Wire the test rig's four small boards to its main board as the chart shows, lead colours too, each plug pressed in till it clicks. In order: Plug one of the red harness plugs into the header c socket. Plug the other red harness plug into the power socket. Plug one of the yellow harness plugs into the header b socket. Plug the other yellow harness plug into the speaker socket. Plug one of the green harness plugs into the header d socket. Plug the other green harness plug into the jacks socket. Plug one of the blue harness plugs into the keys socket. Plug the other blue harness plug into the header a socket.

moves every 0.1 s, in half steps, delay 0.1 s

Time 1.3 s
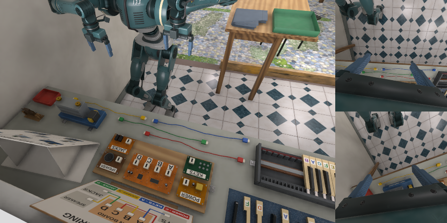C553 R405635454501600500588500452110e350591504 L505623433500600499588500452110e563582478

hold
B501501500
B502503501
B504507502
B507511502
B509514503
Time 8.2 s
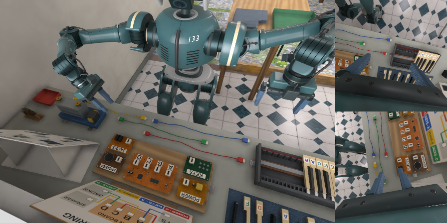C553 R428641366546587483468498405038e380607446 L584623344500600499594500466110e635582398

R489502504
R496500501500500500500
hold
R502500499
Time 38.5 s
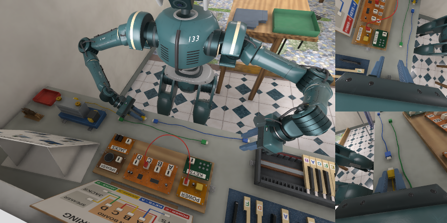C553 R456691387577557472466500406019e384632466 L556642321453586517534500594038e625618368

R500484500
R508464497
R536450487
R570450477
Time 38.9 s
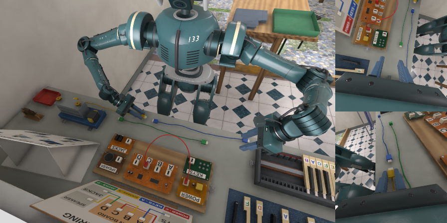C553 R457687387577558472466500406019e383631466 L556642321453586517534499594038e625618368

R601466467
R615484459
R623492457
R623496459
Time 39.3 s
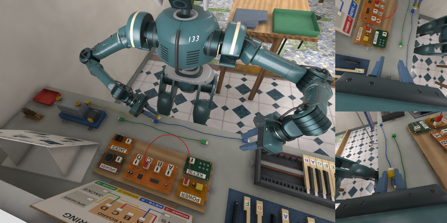C553 R479681379577557472466500406019e386640453 L556642321453587517534500594038e625618368

R623498457
R623500457
R623500457501502502500e588552401
R623498459e596542407
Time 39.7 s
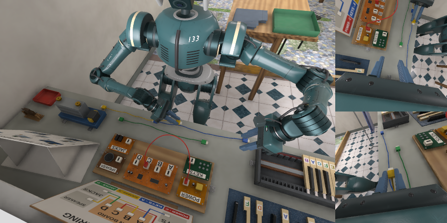C553 R506680370577557472466500406019e400655431 L556642321453587517534499594038e625618368

R623496459
R617494459
R599476463
R572450468
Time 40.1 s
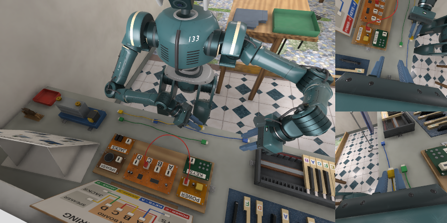C553 R531678361577558472466500406019e421662412 L556642321453587517534499594038e625618368

R522420479
R476404485
R436408474
R415428458504502499500
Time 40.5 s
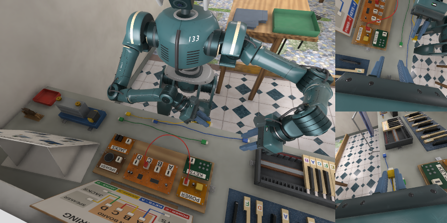C553 R533661356577558472465500406019e428657402 L556642321453586517534500594038e625618368

R410452445521516495500
R415474441543532489500
R431488450561546487500
R445492460569554486500
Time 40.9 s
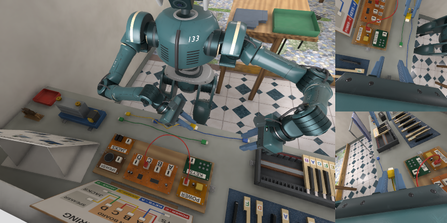C553 R515652345575560472452522415019e419649401 L556642321453586517534500594038e625618368

R454494465573560485500
R456494467573562485500
R456494467571564485500
R456494467569564486500
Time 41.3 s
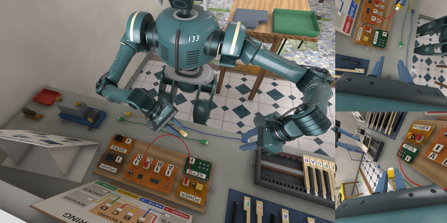C553 R505651337571566474430562466019e418647400 L556642321453586517534500594038e625618368

R454496467569566486500
R456496467569568486500
R456498467568570489500
R456502467566570489500
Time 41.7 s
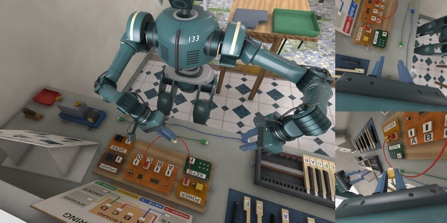C553 R495650330566572476438569536019e418643398 L556642321453586517534500594038e625618368

R456510467564572488500
R457516469562574489500
R461526469560574489500
R467534472560574489500
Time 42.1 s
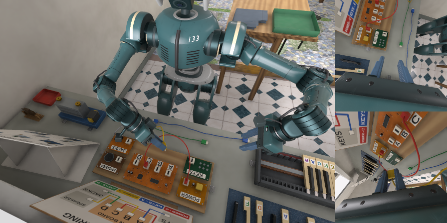C553 R486652323560577478477543588019e419640396 L556642321453587517534500594038e625618368

R470550475558574490500
R472564476552570492500
R476576479535548496500
R479578484516524498500
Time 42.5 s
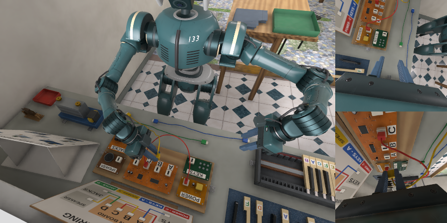C553 R479664318555582481528504596019e421641395 L556642321453587517534500594038e625618368

R488562489
R494542494
R499524498
R500516500
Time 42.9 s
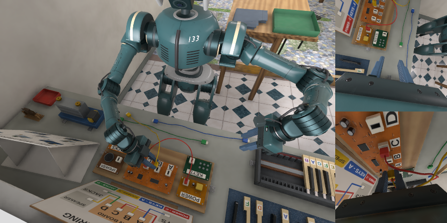C553 R477676316554582481534500594019e422644396 L556642321453586517534500594038e625618368

R500510500
hold
R500502500
hold
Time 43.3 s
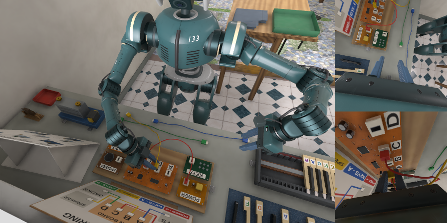C553 R477678316554582481533500594019e423645396 L556642321453586517534500594038e625618368

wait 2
R500510500501500497500
R499518498503500497500
R499518498
R499514498
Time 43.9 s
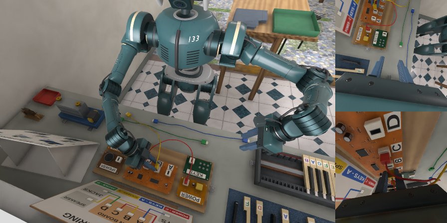C553 R477680316555582482533498594019e423646396 L556642321453586517534500594038e625618368

R500514500
R500516500
R500520500
R500526500
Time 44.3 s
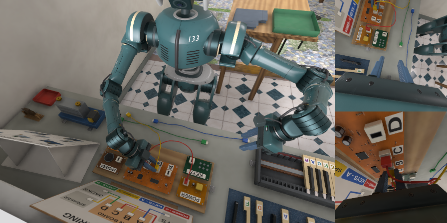C553 R477682316555581481533499594019e424647397 L556641321453587517534500594038e625618368

R500532500
R501536502
R501530502
hold
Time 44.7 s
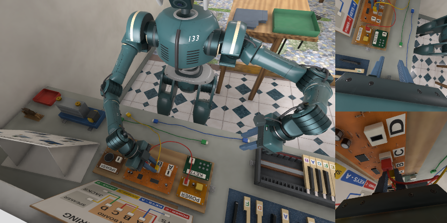C553 R477684316556581481533500594019e424648397 L556641321453587517534500594038e625618368

R501518502
R501508502
R501506502
hold
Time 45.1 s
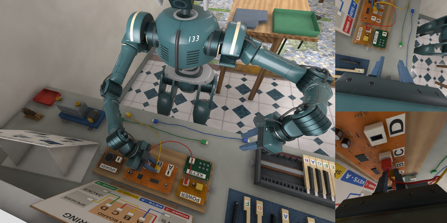C553 R477684316555581481533499594019e424648397 L556642321453586517534499594038e625618368

hold
hold
R500500500500500500500
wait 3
R500500500500500500514
hold
hold
